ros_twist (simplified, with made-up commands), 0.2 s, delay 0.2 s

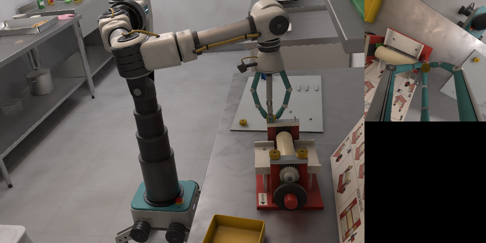R 542 -414 173, 0 0 -100, 2 100 0, 21, tips 0 -16 199, 15 10 199, -15 7 200. Base. Camera 590 -1459 727, -26 85 -46, 97 22 -13

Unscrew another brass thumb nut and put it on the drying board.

twist: {linear: {x: 0.001, y: 0.004, z: 0.000}, angular: {x: 0.01, y: 0.00, z: 2.08}}
gripper: {position: 0.006}
thumb: {thumb_x: 0.000, thumb_y: 0.000, thumb_z: 0.000}
index: {index_x: 0.000, index_y: 0.000, index_z: 0.000}
middle: {middle_x: 0.000, middle_y: 0.000, middle_z: 0.000}
cmd_vel: {linear: {x: 0.000, y: 0.000}, angular: {z: 0.00}}
